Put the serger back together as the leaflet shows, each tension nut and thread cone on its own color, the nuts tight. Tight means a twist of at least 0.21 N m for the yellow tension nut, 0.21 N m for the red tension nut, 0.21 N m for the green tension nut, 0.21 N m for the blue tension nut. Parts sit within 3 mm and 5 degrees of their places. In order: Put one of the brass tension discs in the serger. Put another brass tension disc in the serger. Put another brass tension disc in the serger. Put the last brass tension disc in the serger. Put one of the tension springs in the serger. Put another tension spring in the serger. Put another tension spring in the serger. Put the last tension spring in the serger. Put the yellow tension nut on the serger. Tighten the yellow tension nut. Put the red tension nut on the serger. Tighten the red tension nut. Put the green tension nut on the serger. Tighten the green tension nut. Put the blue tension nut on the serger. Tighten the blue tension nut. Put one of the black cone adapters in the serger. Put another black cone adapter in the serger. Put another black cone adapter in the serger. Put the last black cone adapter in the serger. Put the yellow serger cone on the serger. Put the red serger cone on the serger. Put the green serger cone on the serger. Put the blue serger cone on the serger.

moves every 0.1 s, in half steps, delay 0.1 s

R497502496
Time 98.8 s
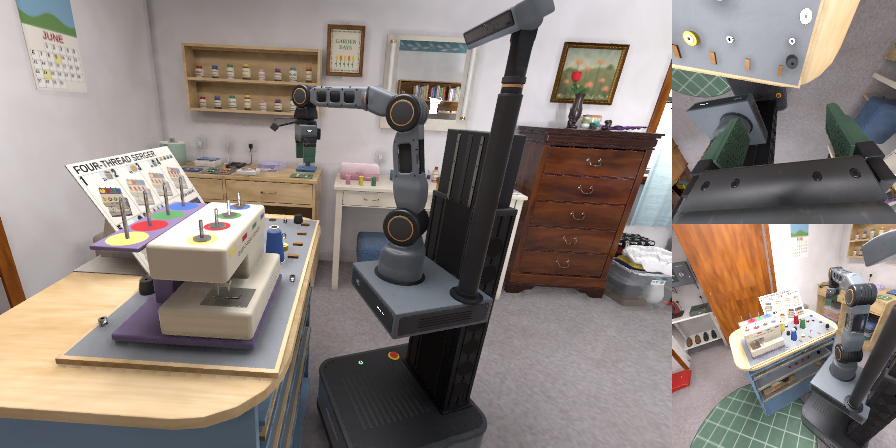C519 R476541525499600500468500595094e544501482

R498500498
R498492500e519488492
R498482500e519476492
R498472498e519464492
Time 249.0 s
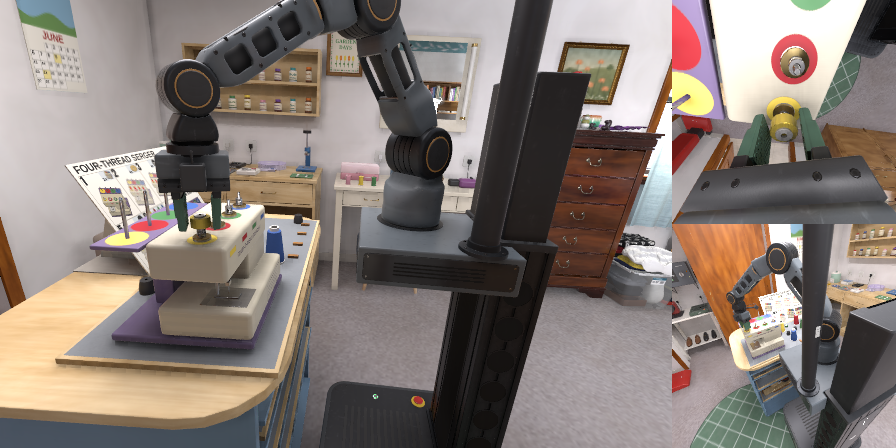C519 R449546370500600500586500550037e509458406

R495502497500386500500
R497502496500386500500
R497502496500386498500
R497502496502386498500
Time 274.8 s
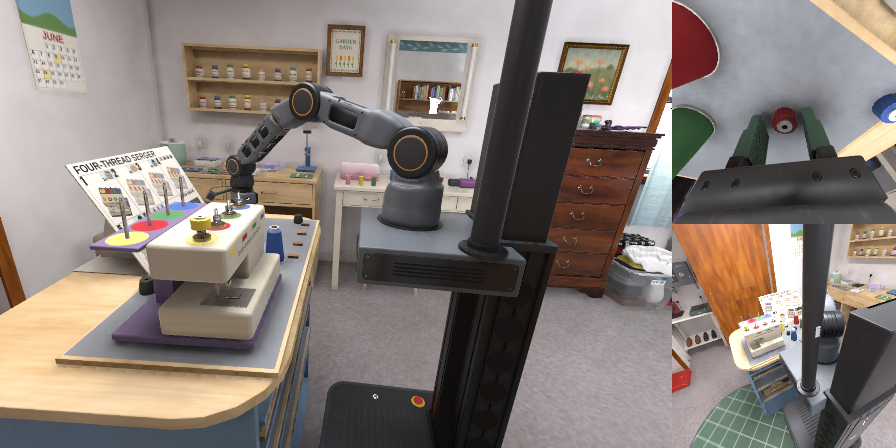C519 R425596513500600500442500582044e484497471

R502514498
R501506496
R501504496
R501504496500500500500
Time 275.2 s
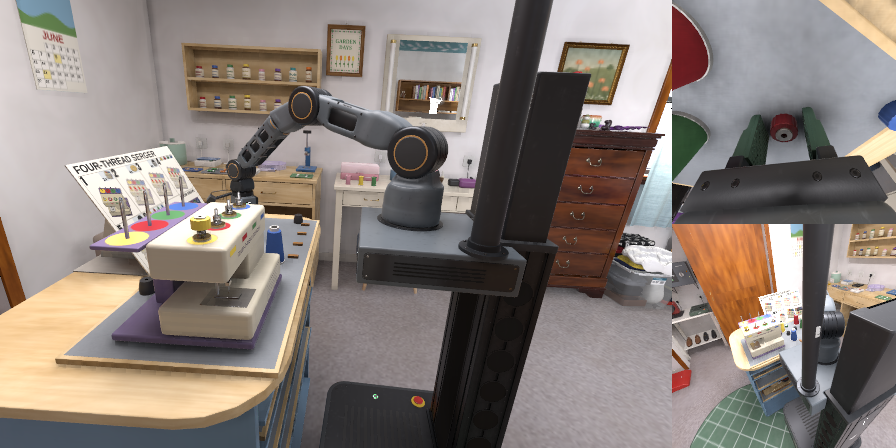C519 R425598513500600500442500582044e483499472

R501504496500500500472
hold
hold
hold
hold
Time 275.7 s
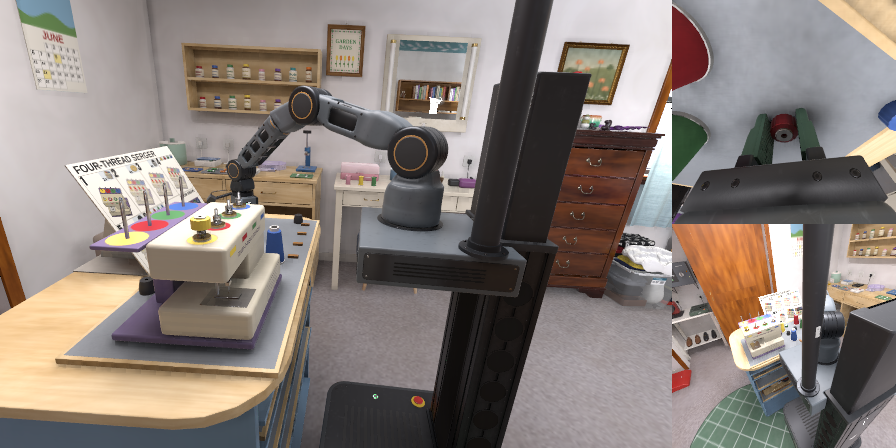C519 R425598513500600500442500582029e483499472

hold
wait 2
R501486496
R501464496
R502434489500498500500
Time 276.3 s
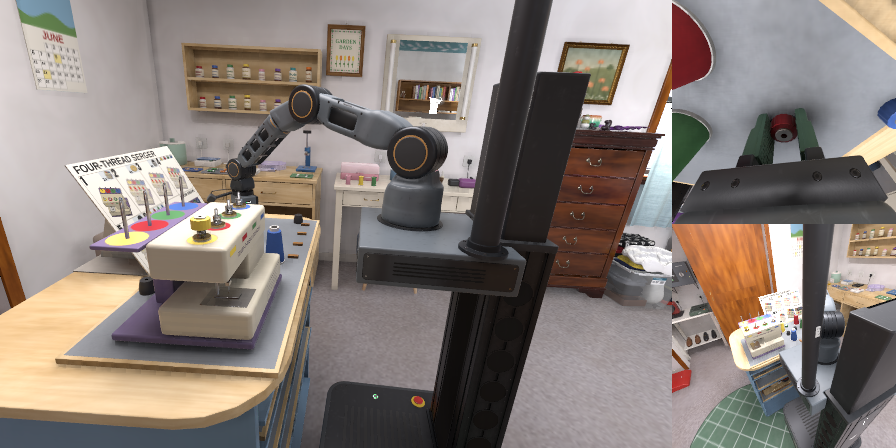C519 R425595513500600500442500582028e484496471

R504416477500496500500
R507406460500492500500
R510406443500488498500
R513414428500486498500
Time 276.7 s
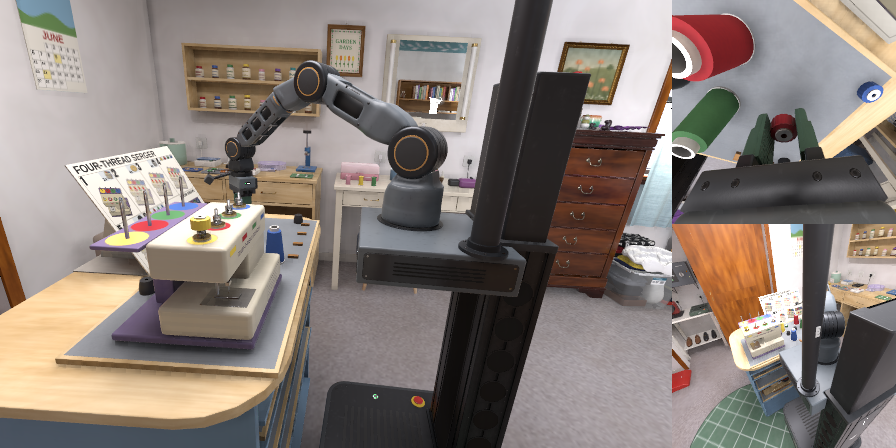C519 R426576505499600500438500578028e489481465

R515424418500484498500
R515434410500482500500
R516438403500482500500
R518446399500482498500
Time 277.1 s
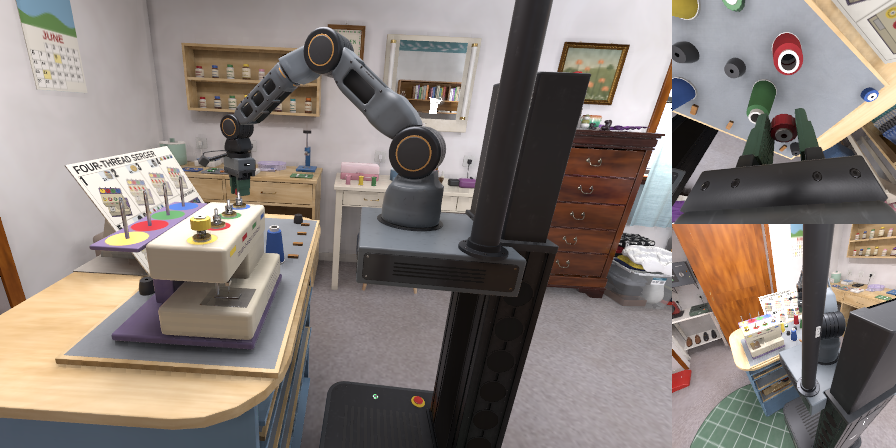C519 R430561488499600500429499570028e496466454

R519452397500484498500
R518458393500484498500
R518462393500482498500
R518466391500482498500
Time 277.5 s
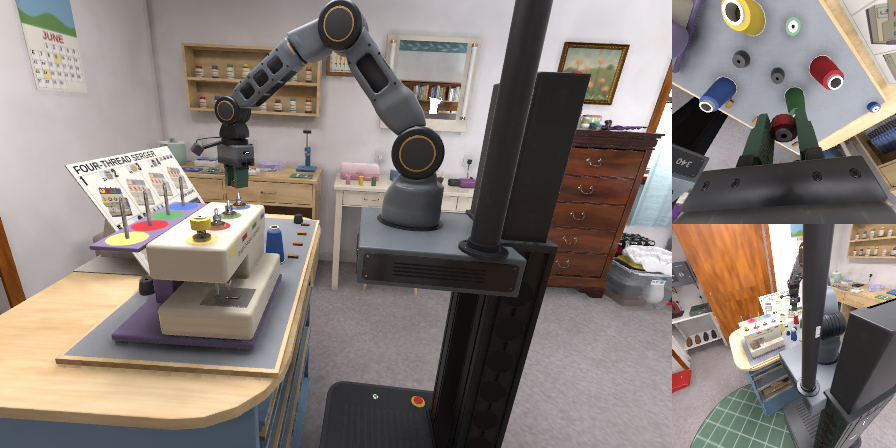C519 R434551466500600501420499561028e503457443

R518468391500482498500
R520470388498482500500
R520472388498484500500
R518474389500484498500
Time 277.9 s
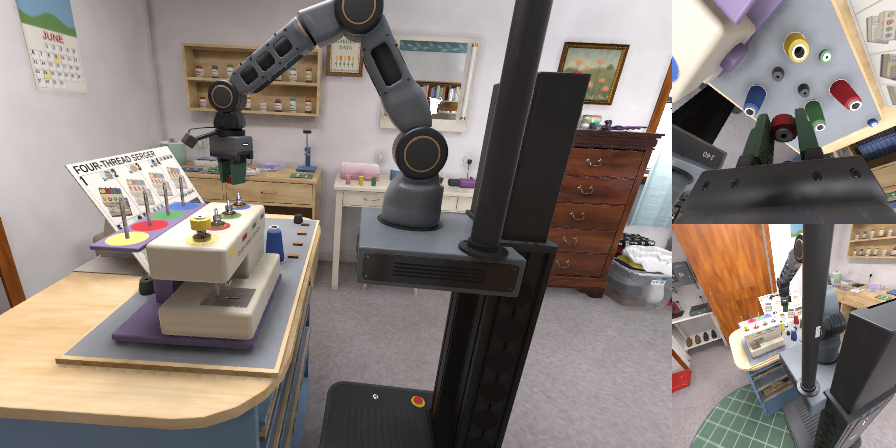C519 R439544444499600500413499550028e511452434

R517474387500484498500
R517476387500482498500
R518478389500482498500
R518480391500484498500
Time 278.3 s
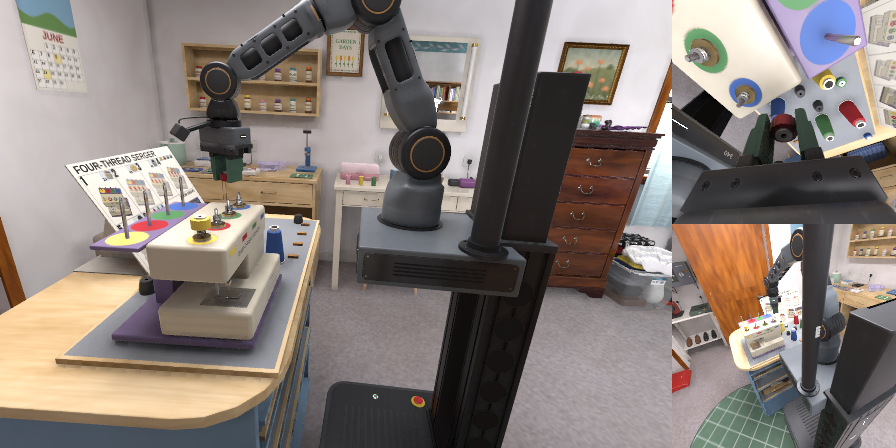C519 R443539424500600501409499540028e515450429

R518482389498484500500
R517486387498484500500
R517492387500486498500
R515502395500490498500
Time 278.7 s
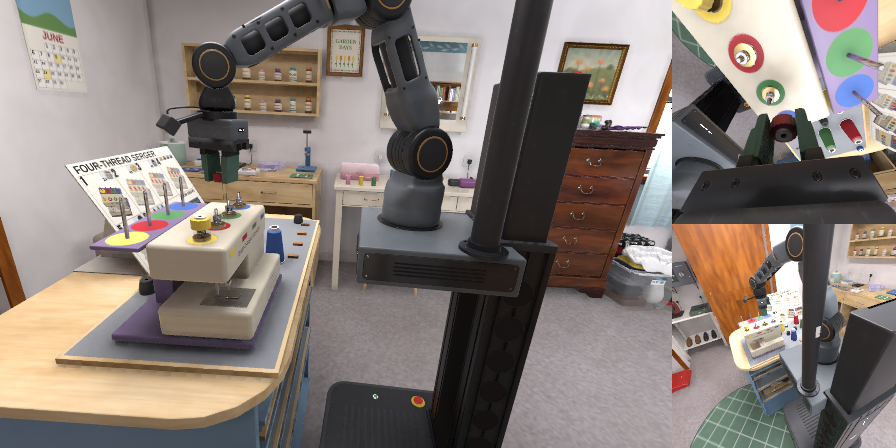C519 R447534399500600501404500529028e517450420

R513512410500494500500
R508526437498496500500
R503534463
R499532484
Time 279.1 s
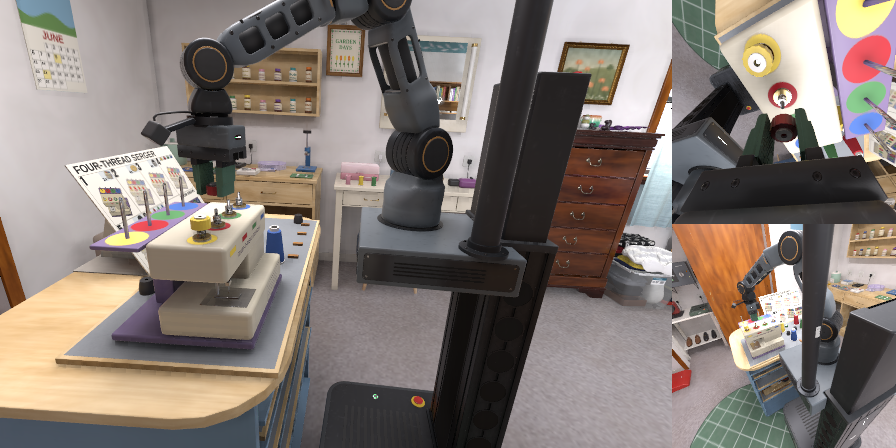C519 R450538386500600500403499525028e516452415

R499522494
hold
R498506498
hold
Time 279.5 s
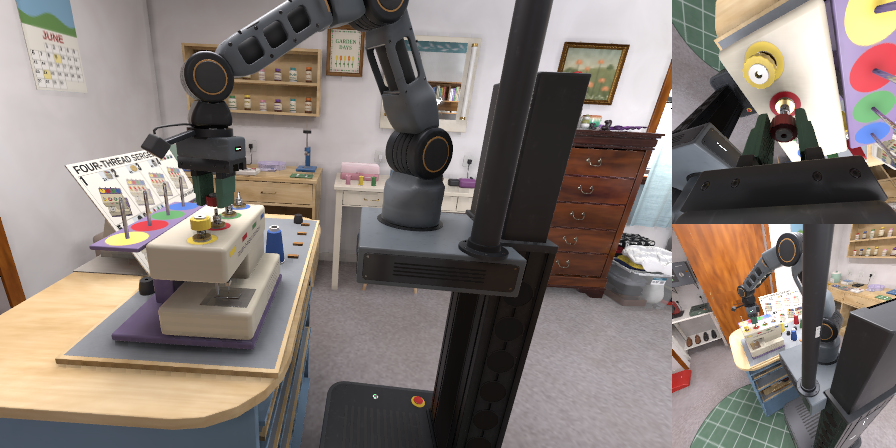C519 R450541385499600500403500525028e514453414

hold
hold
hold
R495502497
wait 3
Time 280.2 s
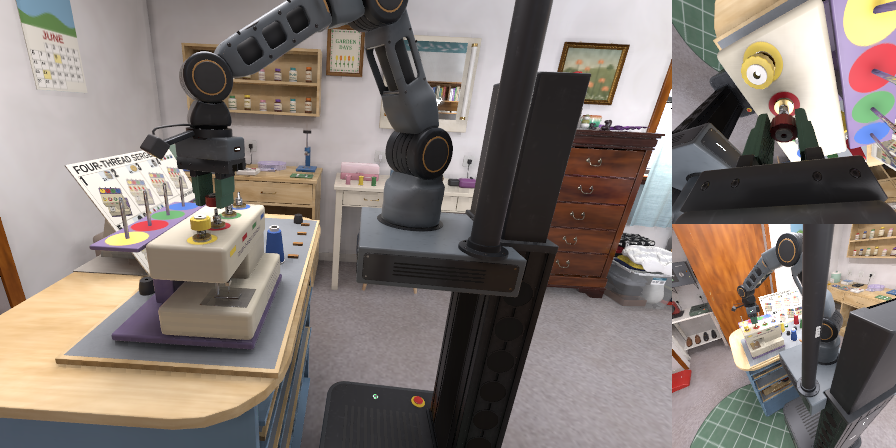C519 R450541385500600500403500525028e514453414

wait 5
R498508498
R498512498
R498512498
R498510498
R498510498
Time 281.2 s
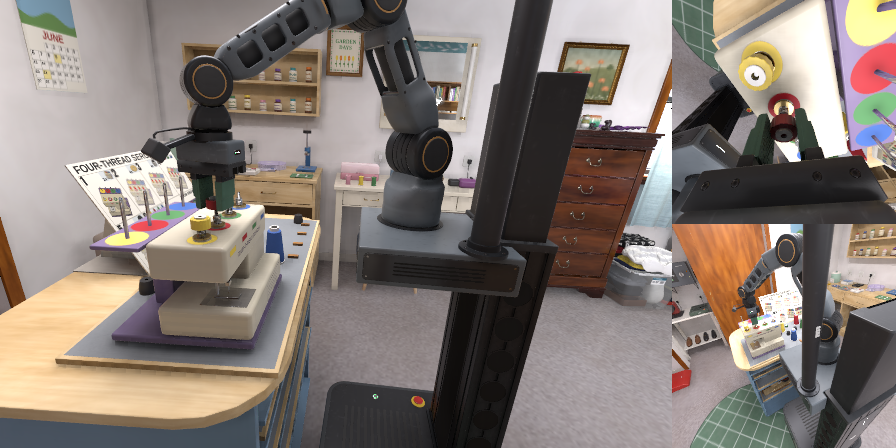C519 R450543385500600500403500525028e513453414

R497510496
hold
hold
hold
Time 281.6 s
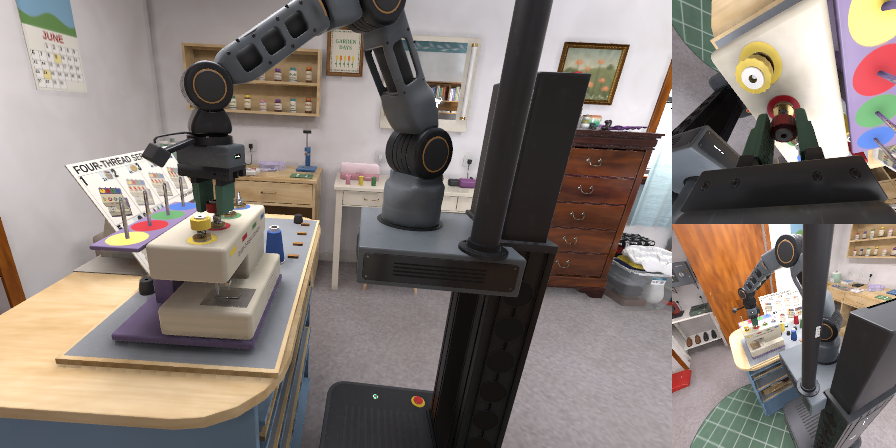C519 R450544385500600500403500525028e513454414

R498506498
R498510498
R497512496
R497510496502508500500
R497506496500546500500
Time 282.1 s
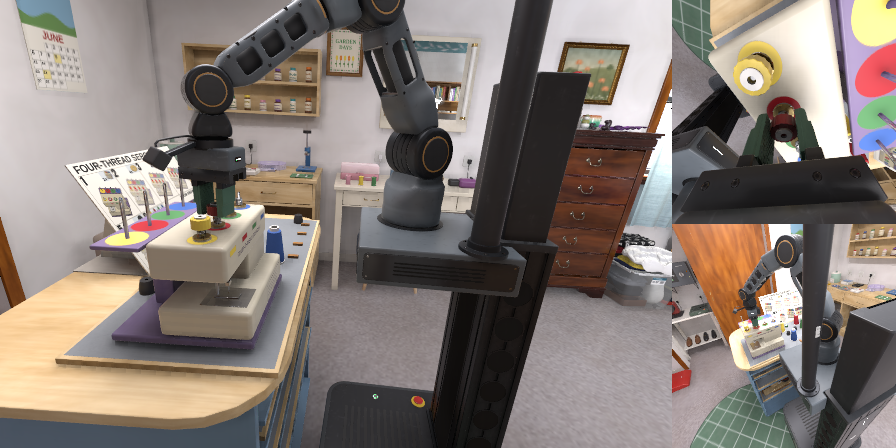C519 R450545385500600500403500526028e512454413

R497506496500586500500
R497506496500608500500
R499506496500612500500
R499506496500614500500
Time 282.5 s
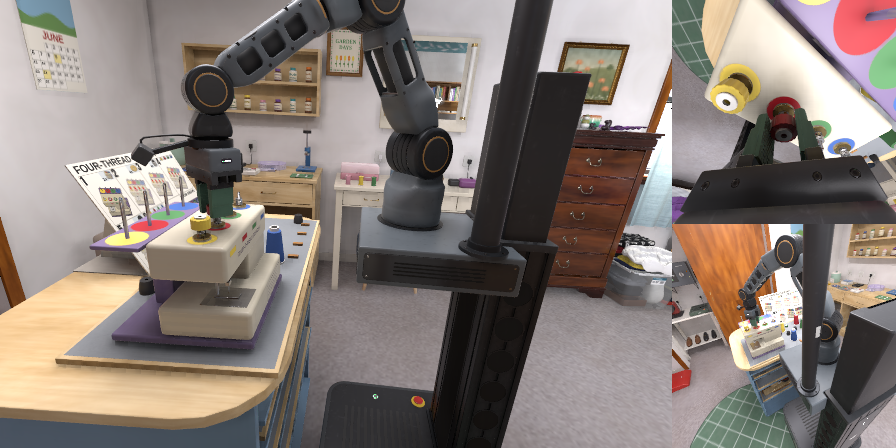C519 R450545385500600500444500583028e512454413

R497506494500614500500
R497506494500614500500
R497506494500612500500
R497506494500614500500
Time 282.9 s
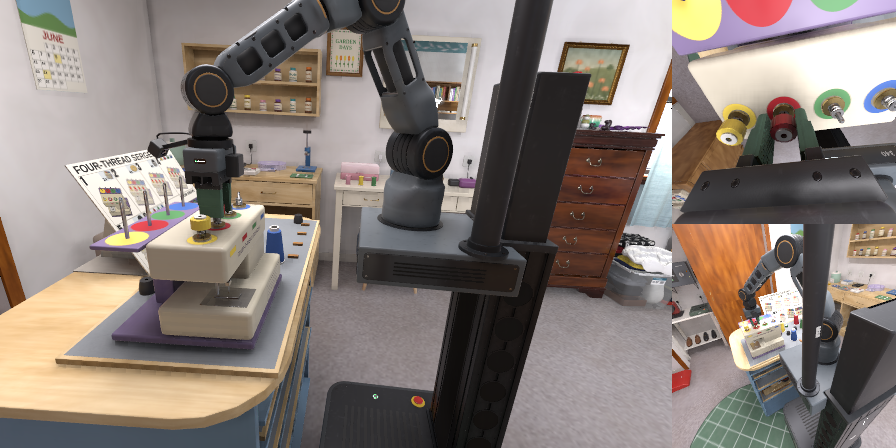C519 R450545385500600500512500599028e512454413

R497506494500614500500
R497506494500614500500
R497506494500614500500
R497506494500614500500
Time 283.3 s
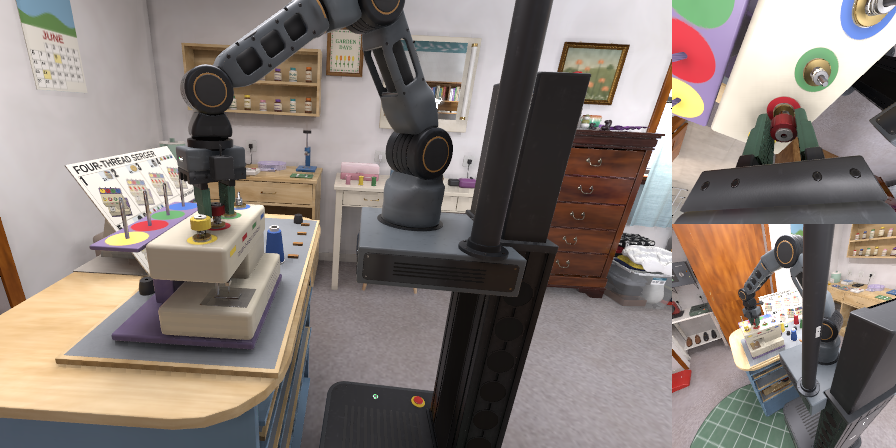C519 R450545385500600500586500551028e512454413

R497506494500614500500
R497506494500614500500
R497506494500612500500
R497506494500614500500
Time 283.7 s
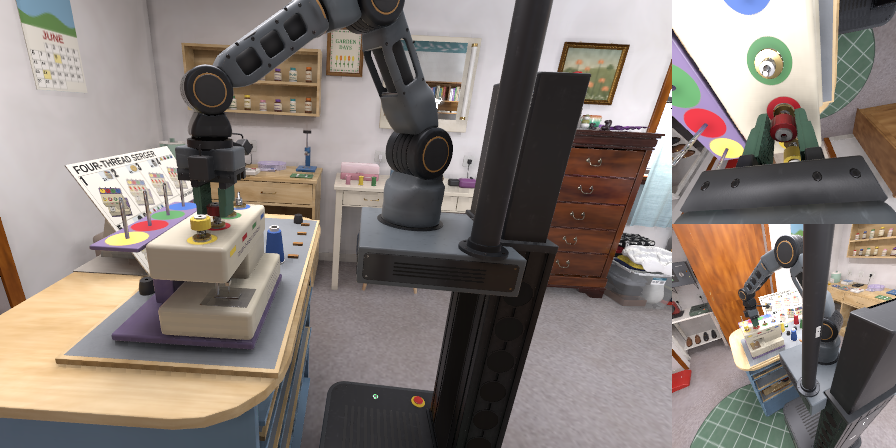C519 R450545385500600500596500472028e512454413

R497506494500606500510
R497506494500574500509
R497506494500536500500
hold
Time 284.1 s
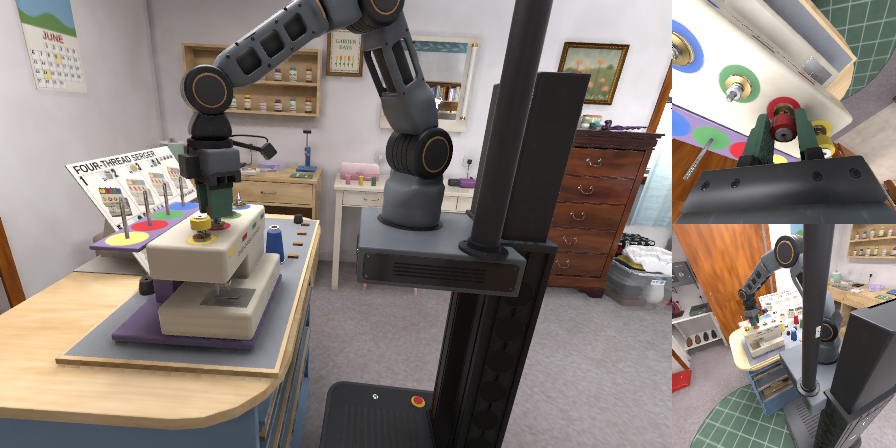C519 R450545385500600500569500427028e512454413

hold
hold
R498502498
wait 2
R498502498500456500500
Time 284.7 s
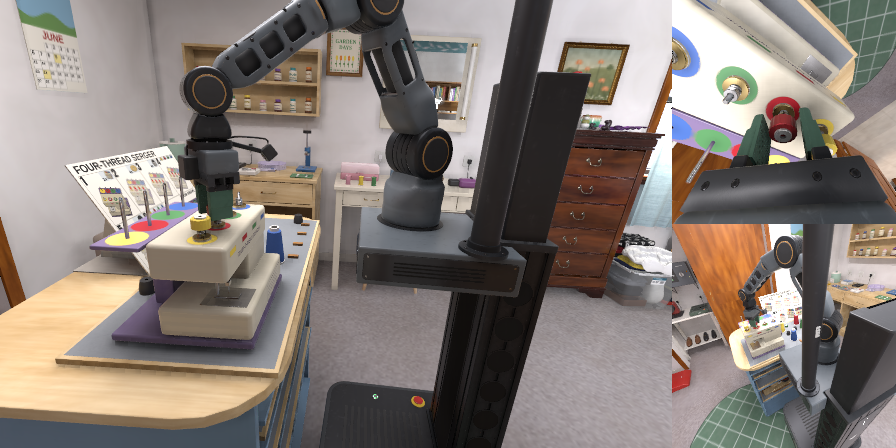C519 R449546385500600500567500426037e512454413

R497502496500410500500
R497502496500388500500
R497502496502386500500
R498502498502386500500
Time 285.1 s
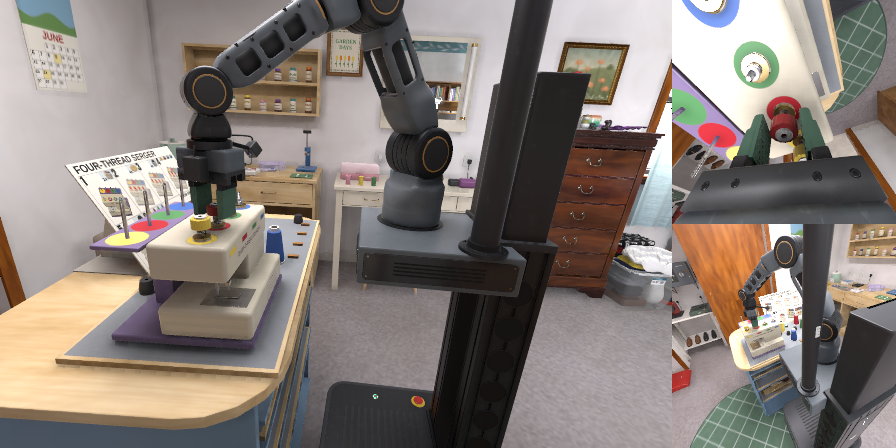C519 R449546385500600500599500490037e512454413

R499504496500386498500
R499504496500386498500
R498502498500386500500
R498502498500388500500
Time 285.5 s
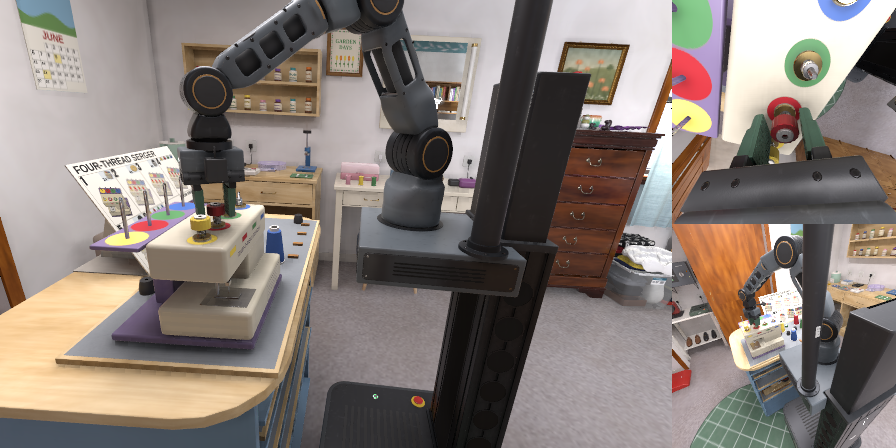C519 R450546385500600500581500558037e512454413

R498502498500388498500
R497502496500386498500
R497502496500386500500
R497502496500386500500
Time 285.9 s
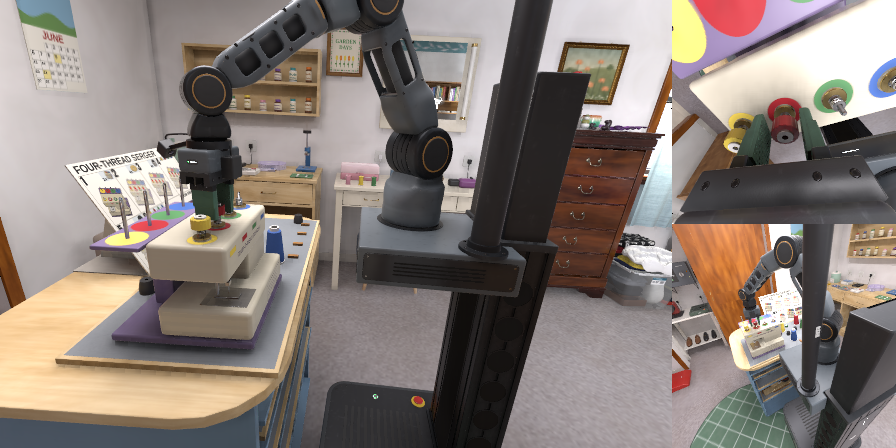C519 R449546385500600500502500600037e512454413

R497502496500386500500
R497502496500386500500
R500502498500386500500
R500502498502386500500
